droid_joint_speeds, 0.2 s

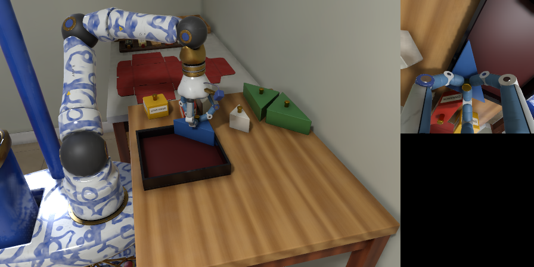R joints -93 52 -117 120 45 89 143, 359 80 917, 1 0 -100, -100 0 -1, 12, tips 0 -16 132, 12 6 132, -11 6 132. Torso joints 364. Base. Camera 208 -649 1384, 18 81 -56, 97 -23 -2

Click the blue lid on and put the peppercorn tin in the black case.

[0.00, -0.04, -0.09, -0.12, -0.08, 0.12, 0.03, 0.82, 0.000, -0.046, 0.002, 0.036, 0.023, 0.001, -0.043, 0.025, 0.001, 0.001, 0.000, 0.000, 0.00]
